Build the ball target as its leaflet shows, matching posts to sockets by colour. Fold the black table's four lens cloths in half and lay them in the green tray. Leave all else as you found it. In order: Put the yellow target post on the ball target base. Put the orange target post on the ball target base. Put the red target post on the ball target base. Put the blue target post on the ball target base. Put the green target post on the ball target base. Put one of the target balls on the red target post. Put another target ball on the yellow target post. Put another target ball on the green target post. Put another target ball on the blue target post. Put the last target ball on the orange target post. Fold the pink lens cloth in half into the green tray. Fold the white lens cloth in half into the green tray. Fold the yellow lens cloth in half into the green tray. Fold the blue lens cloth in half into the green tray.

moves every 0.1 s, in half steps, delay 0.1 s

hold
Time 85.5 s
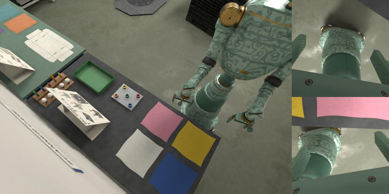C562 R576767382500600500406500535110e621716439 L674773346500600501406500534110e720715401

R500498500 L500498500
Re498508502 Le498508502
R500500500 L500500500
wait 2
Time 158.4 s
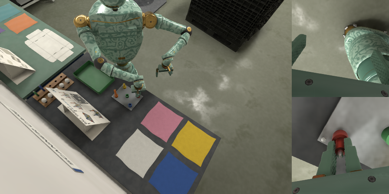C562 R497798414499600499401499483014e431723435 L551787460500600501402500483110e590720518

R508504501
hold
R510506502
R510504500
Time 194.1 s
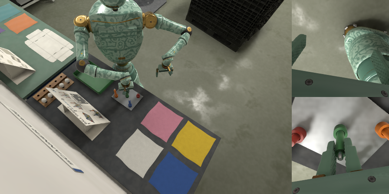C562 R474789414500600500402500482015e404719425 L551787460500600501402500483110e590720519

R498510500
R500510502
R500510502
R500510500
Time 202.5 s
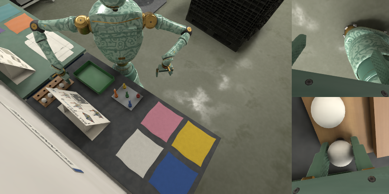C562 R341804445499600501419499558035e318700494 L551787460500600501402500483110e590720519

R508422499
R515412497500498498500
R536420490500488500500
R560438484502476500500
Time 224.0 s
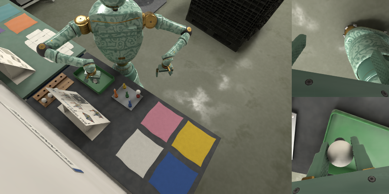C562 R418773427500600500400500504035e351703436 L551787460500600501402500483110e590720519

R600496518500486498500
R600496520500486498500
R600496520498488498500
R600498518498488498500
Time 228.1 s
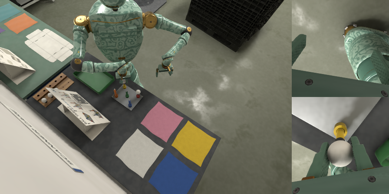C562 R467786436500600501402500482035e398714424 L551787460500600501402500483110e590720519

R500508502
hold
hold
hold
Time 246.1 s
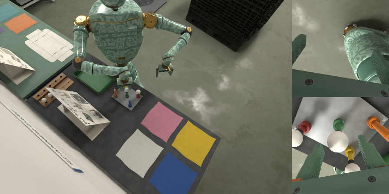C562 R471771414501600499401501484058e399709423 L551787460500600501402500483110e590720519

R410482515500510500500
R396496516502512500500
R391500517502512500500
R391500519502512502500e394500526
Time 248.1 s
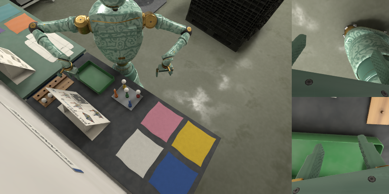C562 R363775437500600500406500535058e318697489 L551787460500600501402500483110e590720519

R408516469500516500500
R411518454500514502500
R413518442500514502500
R413518438500514502500
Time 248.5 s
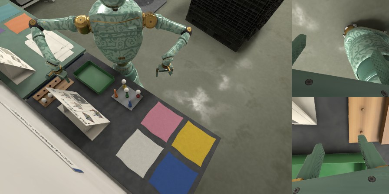C562 R347779431500600500410500543058e318697492 L551787460500600501402500483110e590720519

R413518438500514502500
R413520438498512502500
R415518438498512502500
R423516444498512502500
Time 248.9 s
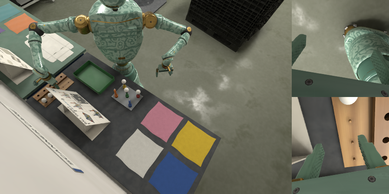C562 R328783418500600500415500552058e319699485 L551787460500600501402500483110e590720519

R432516449500512502500
R453520465500508502500
R475522479
R491514492498502502500
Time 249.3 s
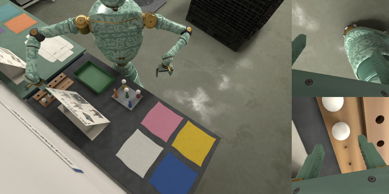C562 R315787409500600500419500558058e322703475 L551787460500600501402500483110e590720519

R498504498
hold
hold
hold
hold
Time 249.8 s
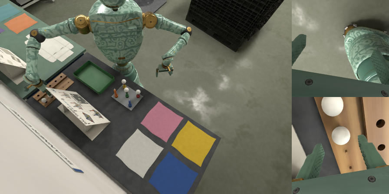C562 R315788408500600499419500559058e322703474 L551787460500600501402500483110e590720519

R502500500
hold
R502500500
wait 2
R500512502
R500526502
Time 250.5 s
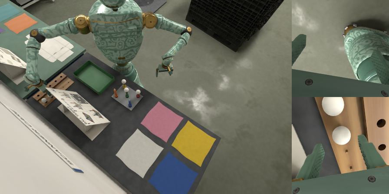C562 R315788408500600499419500559058e322703474 L551787460500600501402500483110e590720519

R500542502
R500548502
R497548504502500500500
R500542502
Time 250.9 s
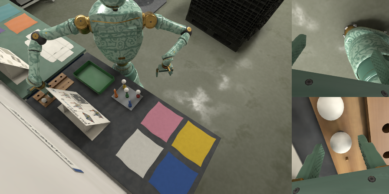C562 R315797409500600500419500559058e324706472 L551787460500600501402500483110e590720519

R500534500
R500524502
R500512502
hold
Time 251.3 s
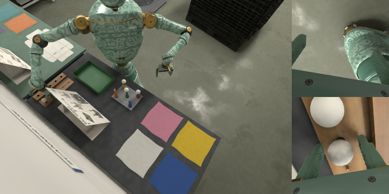C562 R315804409500600500419500559058e325709468 L551787460500600501402500483110e590720519

hold
R500498500500498500460
R500498500500498500460
R500498500500500500460
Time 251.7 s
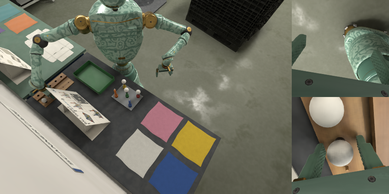C562 R315804409500600500418500558036e325709468 L551787460500600501402500483110e590720519

R500500500500500500490
R500500500500500500490
R500498500500500500490
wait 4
R500474500
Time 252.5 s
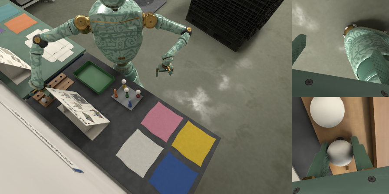C562 R315804409500600500419500558035e325709468 L551787460500600501402500483110e590720519

R500446500
R506424503498502500500
R513418508
R531428522500496498500
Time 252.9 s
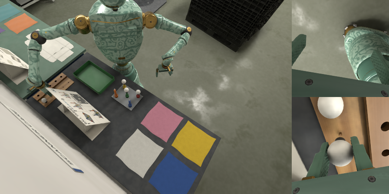C562 R316790409499600499419500559035e322703475 L551787460500600501402500483110e590720519

R551448535502490498500
R569468549502488498500
R579482557500488498500
R587488562500488498500
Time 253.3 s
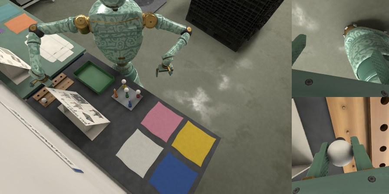C562 R327782417499600499415500553035e320699482 L551787460500600501402500483110e590720519

R588488562502486498500
R588488562502486498500
R587490560502486498500e496496522
R587488558502486498500e497500516
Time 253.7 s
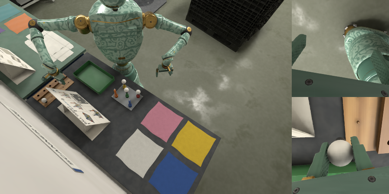C562 R347780431499600499410500543035e318696491 L551787460500600501402500483110e590720519

R589486550502486498500
R591486534502486498500
R595484515502484498500
R597482493500484498500
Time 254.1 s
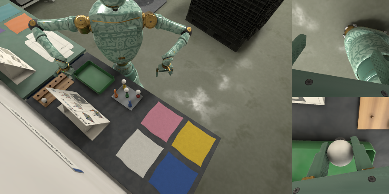C562 R366776438500600500406500534035e319697487 L551787460500600501402500483110e590720519

R599480479500484498500
R598478473500482500500
R599478471500482500500
R598478473500484500500e548524401
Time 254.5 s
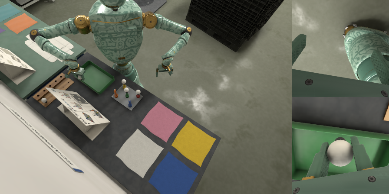C562 R387772433500600500402500522035e325704468 L551787460500600501402500483110e590720519

R598478473500484500500e559512399
R597478470500482500500e566510404
R597482468500484498500e573510411
R597486466500486498500
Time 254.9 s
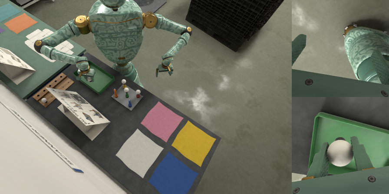C562 R405768428500600500401500511035e335706452 L551787460500600501402500483110e590720519

R596490462498488498500
R595494458498488500500
R593496456498490500500
R594498454498490498500
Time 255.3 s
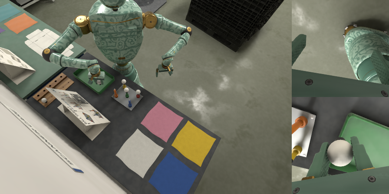C562 R425766419499600500400499503035e352708436 L551787460500600501402500483110e590720519

R594498454498490498500
R594498454498490498500
R594498454498490500500
R592498453498490500500
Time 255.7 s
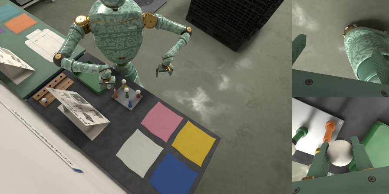C562 R447766408500600501400500495035e377708425 L551787460500600501402500483110e590720519

R592498453498490498500
R594498454498490498500
R592498453498490498500e602512500
R585498456496492497500
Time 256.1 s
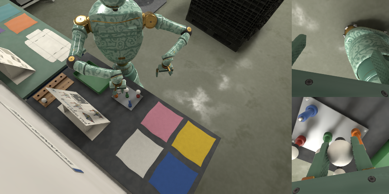C562 R467765399500600501401500487035e399709423 L551787460500600501402500483110e590720519

R576498461496494497500
R558498470498494500500
R541498477
R521500487498498500500
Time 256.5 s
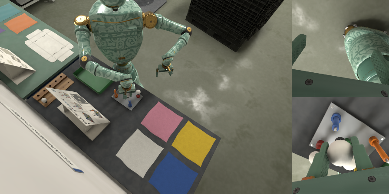C562 R480765393500600501401500483035e416709425 L551787460500600501402500483110e590720519

hold
hold
hold
hold
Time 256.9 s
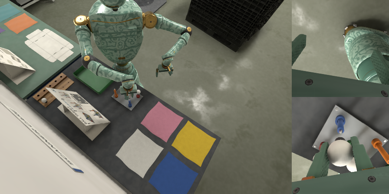C562 R481765392500600500401500483035e417709426 L551787460500600501402500483110e590720519

hold
R498500498
hold
hold
hold
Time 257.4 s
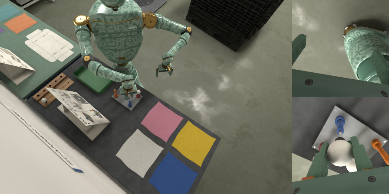C562 R481766392500600500401500483035e417709426 L551787460500600501402500483110e590720519

R498512502
R498526502
R498534502498498498500
R500532502
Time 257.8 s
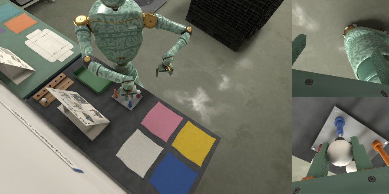C562 R481770392500600500402500482035e417712426 L551787460500600501402500483110e590720519

R500526502
R500520502
R500512502
hold
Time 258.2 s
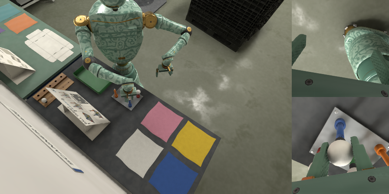C562 R481775392501600500402501482035e417715427 L551787460500600501402500483110e590720519

hold
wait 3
R500500500500500502500
R502502500502500502500
R502504500
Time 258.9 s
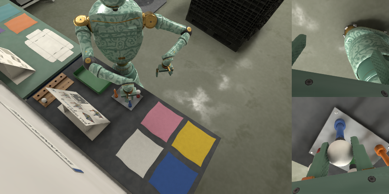C562 R481775392500600500402500482035e418715427 L551787460500600501402500483110e590720519

R500506500
R498506500
R498506502
R500508502
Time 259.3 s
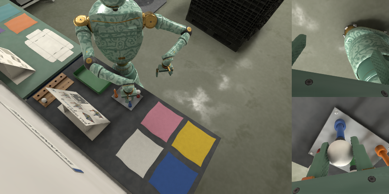C562 R481777392500600500402500482035e418716427 L551787460500600501402500483110e590720519

R500510500
R500510500
R500508502
R500508502
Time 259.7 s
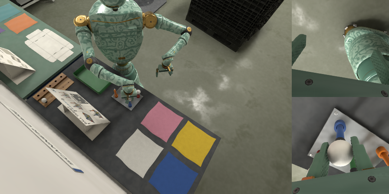C562 R481779392500600500402500482035e418717427 L551787460500600501402500483110e590720519

R500508500
R500506500
hold
hold
R498510500
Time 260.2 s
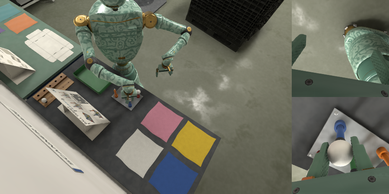C562 R481779392500600500402500482035e419717428 L551787460500600501402500483110e590720519

R498512502
R500516502
R500516500
R498518500
R498518500
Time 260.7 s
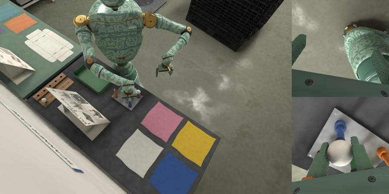C562 R481779392500600500402500482035e419717428 L551787460500600501402500483110e590720519

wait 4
R498512500
R498506500500502500523
R498504500
hold
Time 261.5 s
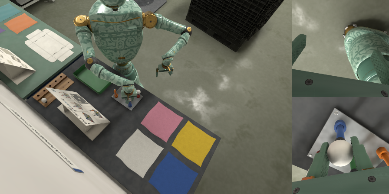C562 R481779392499600500402499482041e419717428 L551787460500600501402500483110e590720519

hold
hold
hold
hold
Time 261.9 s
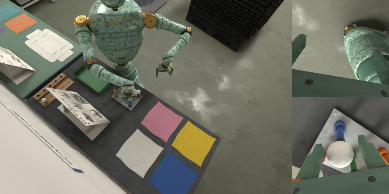C562 R481780392500600500402500483058e419717428 L551787460500600501402500483110e590720519

R500474500500498500500
R498446502
R486432508500500500500
R471438515500502500500
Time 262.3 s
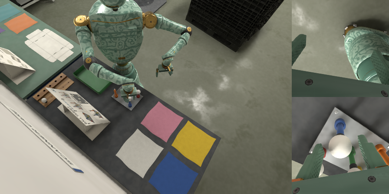C562 R480771392500600500402500482058e416713426 L551787460500600501402500483110e590720519

R443458526502506500500
R418482536502508500500
R405496542502510500500
R403500544502510500500
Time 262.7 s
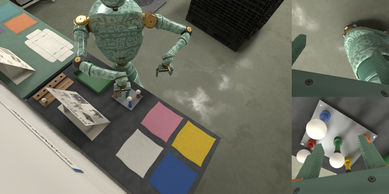C562 R465765399500600499401500487058e397710423 L551787460500600501402500483110e590720519

R403500544502510500500
R403500546502510502500
R401500545504510503500
R401500545504510501500
